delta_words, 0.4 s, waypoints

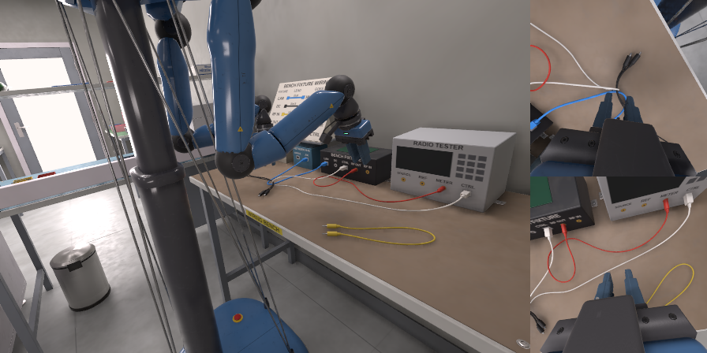R 262 239 759, 33 91 23, 58 0 -82, 24. L -16 294 1007, 2 99 -12, -97 5 23, 24. Base. Camera 403, -4 33 94, 99 11 0

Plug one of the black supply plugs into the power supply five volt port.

R right 0 L left 22 down 25 near 41 tipnear 5 cw 25 tipleft 2 B500500500
